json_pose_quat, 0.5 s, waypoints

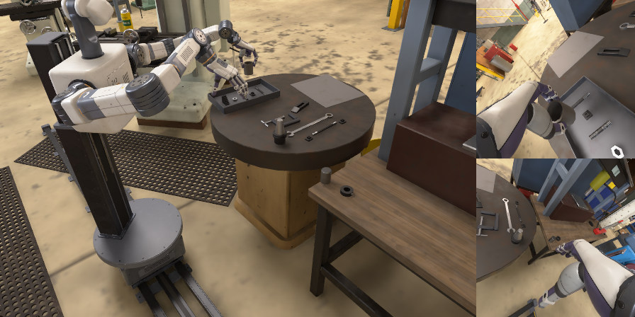R 540 27 350, 0 0 -100, 100 0 0, 96, tips 15 -12 123, 21 106 124, 4 106 125, -13 107 122, -28 104 102. L 505 641 211, 0 0 -100, -87 -50 0, 43, tips 15 -17 125, 24 -75 125, 6 -76 125, -10 -43 56, -22 -42 51. Base. Camera 830 -1143 937, -18 78 -59, 98 18 -6
{"right": {"position": [0.540, 0.027, 0.350], "rotation": [0.000, -0.707, -0.707, 0.000], "gripper": 0.096, "thumb": [0.015, -0.012, 0.123], "index": [0.021, 0.106, 0.124], "middle": [0.004, 0.106, 0.125], "ring": [-0.013, 0.107, 0.122], "little": [-0.028, 0.104, 0.102]}, "left": {"position": [0.505, 0.641, 0.211], "rotation": [0.000, -0.866, 0.501, 0.001], "gripper": 0.043, "thumb": [0.015, -0.017, 0.125], "index": [0.024, -0.075, 0.125], "middle": [0.006, -0.076, 0.125], "ring": [-0.010, -0.043, 0.056], "little": [-0.022, -0.042, 0.051]}, "base": [0.000, 0.000, 0.000]}

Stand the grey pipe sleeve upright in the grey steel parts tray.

{"left": {"position": [0.488, 0.661, 0.115], "rotation": [0.001, -0.866, 0.500, 0.001], "gripper": 0.029, "thumb": [0.017, -0.028, 0.123], "index": [0.023, -0.070, 0.125], "middle": [0.006, -0.071, 0.124], "ring": [-0.011, -0.043, 0.056], "little": [-0.021, -0.042, 0.051]}}
